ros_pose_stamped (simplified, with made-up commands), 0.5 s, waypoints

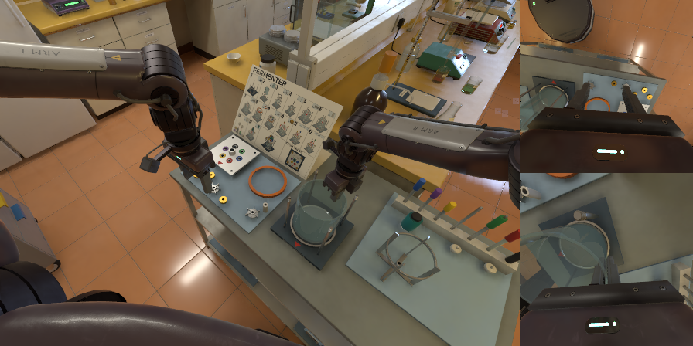R 580 -77 141, 0 0 -100, 77 -63 0, 4. L 429 277 272, 0 0 -100, 36 93 0, 61. Base. Camera 131 24 749, 60 18 -78, 29 -96 0
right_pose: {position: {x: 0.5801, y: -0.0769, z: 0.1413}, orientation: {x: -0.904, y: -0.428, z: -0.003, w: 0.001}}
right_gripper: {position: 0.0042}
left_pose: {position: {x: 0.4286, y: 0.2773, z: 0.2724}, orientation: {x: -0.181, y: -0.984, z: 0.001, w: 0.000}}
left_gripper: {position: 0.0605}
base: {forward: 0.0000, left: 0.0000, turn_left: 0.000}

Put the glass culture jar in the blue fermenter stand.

right_pose: {position: {x: 0.5790, y: -0.0763, z: 0.1314}, orientation: {x: -0.902, y: -0.432, z: -0.001, w: 0.005}}
right_gripper: {position: 0.0008}
left_pose: {position: {x: 0.4281, y: 0.2775, z: 0.2725}, orientation: {x: -0.179, y: -0.984, z: 0.000, w: 0.000}}
base: {forward: -0.0001, left: 0.0004, turn_left: 0.000}
